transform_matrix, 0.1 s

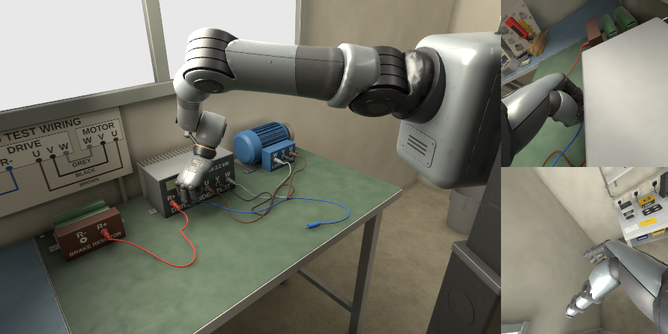R 444 -309 567, 76 52 -39, 42 -85 -31, 96, tips 17 -13 122, 29 106 123, 6 107 125, -18 107 121. L 348 592 53, 14 1 -99, 78 -62 10, 0, tips 14 -41 122, 24 -57 127, 6 -51 124, -13 -41 57. Base. Camera -473 519 566, 88 -11 -46, -14 -99 -3
right matrix: 0.492 0.423 0.761 0.444 -0.076 -0.850 0.522 -0.309 0.867 -0.315 -0.386 0.567; gripper: 0.096; thumb: 0.017 -0.013 0.122; index: 0.029 0.106 0.123; middle: 0.006 0.107 0.125; ring: -0.018 0.107 0.121
left matrix: 0.614 0.777 0.139 0.348 0.783 -0.621 0.012 0.592 0.095 0.101 -0.990 0.053; gripper: 0.000; thumb: 0.014 -0.041 0.122; index: 0.024 -0.057 0.127; middle: 0.006 -0.051 0.124; ring: -0.013 -0.041 0.057
base: 0.000 0.000 0.000

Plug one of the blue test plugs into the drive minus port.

right matrix: 0.493 0.423 0.760 0.445 -0.077 -0.849 0.522 -0.309 0.866 -0.316 -0.387 0.567
left matrix: 0.630 0.768 0.118 0.364 0.765 -0.639 0.078 0.594 0.135 0.042 -0.990 0.052; thumb: 0.022 -0.070 0.107; index: 0.022 -0.033 0.116; middle: 0.006 -0.035 0.115; ring: -0.013 -0.042 0.057
base: 0.000 0.000 -0.001
